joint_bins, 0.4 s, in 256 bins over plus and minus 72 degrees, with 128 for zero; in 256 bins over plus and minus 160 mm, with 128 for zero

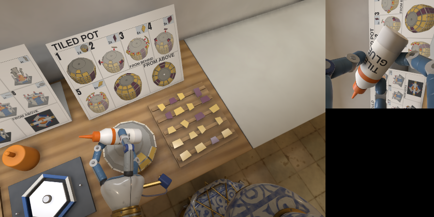R joints -95 39 -39 107 -80 58 -14, 495 348 255, 96 -24 -12, 1 48 -88, 46, tips 0 -31 147, 26 18 145, -25 17 145. Torso joints 482. Base. Camera 354 324 713, 34 -22 -91, -44 -89 5

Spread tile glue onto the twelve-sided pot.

129 127 131 125 129 131 62 56 128 128 128 129 127 129 127 128 129 128 128 128 128
